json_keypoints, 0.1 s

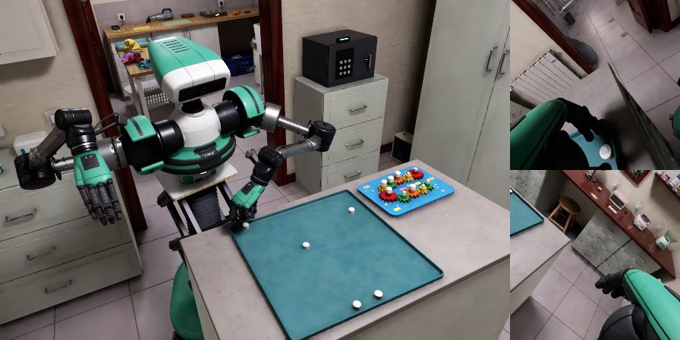R 359 -381 1148, 0 -1 -100, 100 -8 0, 96, tips 15 -12 123, 21 106 124, 4 106 125, -13 107 122, -28 104 102. L 362 -12 912, 1 0 -100, 3 100 0, 36, tips 15 -21 124, 24 -72 125, 6 -72 125, -10 -40 66, -21 -39 60. Base. Camera 1177 -467 1665, -72 45 -52, 57 82 -7
{"right": {"points": [359.7, -380.2, 1268.2, 301.5, -376.0, 1148.4, 417.1, -385.7, 1148.0], "thumb": [14.9, -12.0, 123.1], "index": [21.1, 105.7, 124.2], "middle": [3.9, 106.3, 125.3], "ring": [-12.5, 106.7, 121.6], "little": [-28.1, 104.4, 102.2]}, "left": {"points": [361.1, -12.2, 1032.4, 362.9, 15.8, 912.3, 361.1, -40.4, 912.4], "thumb": [15.0, -21.1, 124.1], "index": [23.7, -72.5, 125.5], "middle": [5.8, -72.1, 125.1], "ring": [-9.5, -40.4, 65.8], "little": [-21.5, -39.0, 59.7]}, "base": [0.0, 0.0, 0.000]}

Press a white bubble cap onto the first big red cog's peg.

{"right": {"points": [359.6, -380.1, 1268.1, 301.4, -375.9, 1148.3, 417.0, -385.6, 1147.9]}, "left": {"points": [361.1, -12.5, 1028.3, 362.8, 14.0, 908.3, 361.1, -39.5, 908.4], "thumb": [15.0, -23.6, 124.2], "index": [23.6, -70.0, 125.4], "middle": [6.3, -69.6, 125.0], "ring": [-9.5, -40.4, 65.5], "little": [-21.3, -39.0, 59.8]}, "base": [0.0, -0.1, 0.000]}
